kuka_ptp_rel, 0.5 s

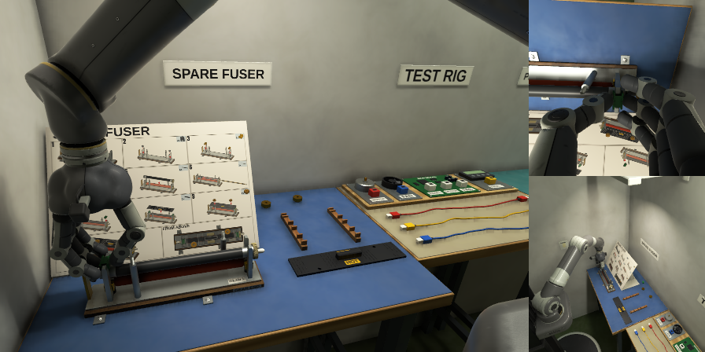R joints -37 54 18 74 -35 63 -50, 515 499 96, 1 1 -100, -2 100 1, 12, tips 0 -17 175, 30 14 177, 0 18 178, -30 13 177. Torso joints 791. Camera 30 351 440, 89 -23 -39, -24 -97 3

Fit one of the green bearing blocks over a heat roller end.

PTP_REL {A1 0.19, A2 -1.64, A3 0.06, A4 0.52, A5 -0.30, A6 1.01, A7 -0.86}
GRIP(21.0)
SET_thumb({thumb_x 0.0, thumb_y -7.0, thumb_z 0.2})
SET_index({index_x 0.0, index_y 6.0, index_z 0.0})
SET_middle({middle_x 0.0, middle_y 5.3, middle_z -0.7})
SET_ring({ring_x 0.0, ring_y 7.6, ring_z 0.1})
